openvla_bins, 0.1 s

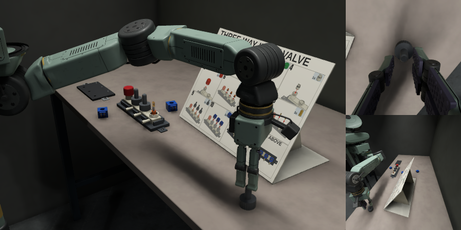R 163 128 793, 2 90 43, -50 38 -78, 28. Base. Camera 1391, -2 -90 -44

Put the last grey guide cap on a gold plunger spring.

128 133 131 128 128 128 59 128 128 128
